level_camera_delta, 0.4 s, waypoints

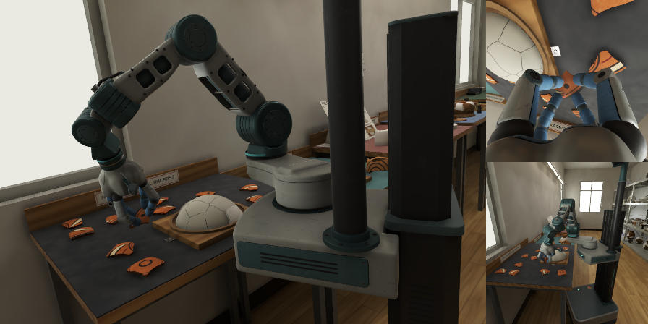R -297 284 805, 10 91 39, -98 3 20, 29, tips 0 -22 155, 28 0 157, 0 26 157, -27 0 156. Base. Camera 371, -2 22 98, 99 11 0

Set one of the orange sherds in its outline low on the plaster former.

R551491491506437461486t500509495i479500490m500480490r519500491 B500500500
